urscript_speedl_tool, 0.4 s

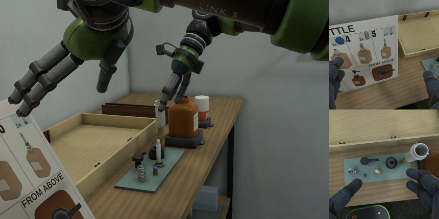R 5 224 913, -37 92 16, 35 -2 94, 73, tips 0 -46 146, 12 45 147, -12 45 147. L -150 112 527, -54 75 38, 60 3 80, 126, tips 0 75 145, 12 -74 147, -12 -74 147. Base. Camera 1188, -1 26 97, 100 3 0

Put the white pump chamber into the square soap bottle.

speedl(in_tool([0.060, 0.064, -0.002, -0.08, -0.17, 0.69]), a=5) # right
rq_move(153) # right
set_thumb([0.000, 0.032, -0.005]) # right
set_index([0.000, -0.024, -0.003]) # right
set_middle([0.000, -0.024, -0.003]) # right
speedl(in_tool([0.000, 0.000, 0.000, 0.00, 0.00, 0.00]), a=5) # left
rq_move(0) # left
set_thumb([0.000, 0.000, 0.000]) # left
set_index([0.000, 0.000, 0.000]) # left
set_middle([0.000, 0.000, 0.000]) # left
set_base([0.000, 0.000, 0.000])
